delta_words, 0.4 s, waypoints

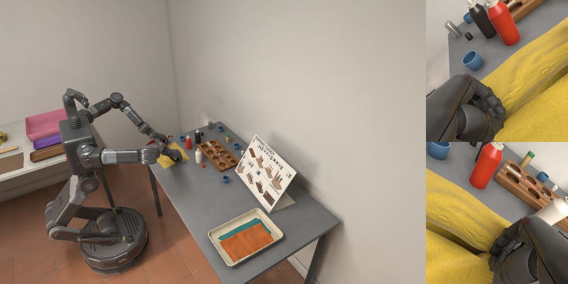R -303 1266 1544, -2 99 10, 86 -4 51, 0, tips 16 44 121, 21 59 124, 4 58 124, -13 56 121, -28 58 109. L -419 1266 1722, 7 99 -7, -89 3 -46, 0, tips 16 -46 120, 21 -56 124, 5 -59 124, -13 -56 121, -27 -58 109. Base. Camera 1281, -1 58 81, 100 2 0

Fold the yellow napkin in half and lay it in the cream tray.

R up 10 near 1 tipaway 0t500508497i500494498m501498500r500501500l500500500 L left 2 up 10 near 1 tipaway 0t500495498i499506498m500504499r500501500l500501500 B500500500
